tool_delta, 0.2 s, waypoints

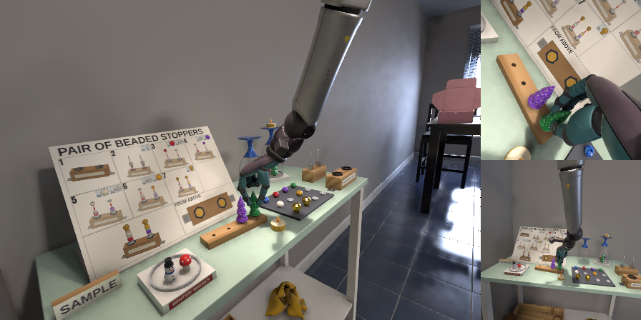R 21 253 580, -4 100 2, -94 -4 33, 11, tips 15 34 124, 24 58 125, 6 62 126, -10 40 63, -21 39 57. Camera 321, -2 23 97, 100 7 0

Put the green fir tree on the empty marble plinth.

R502499475500500498489t501511497i499494498m500493497r500500498l501501497
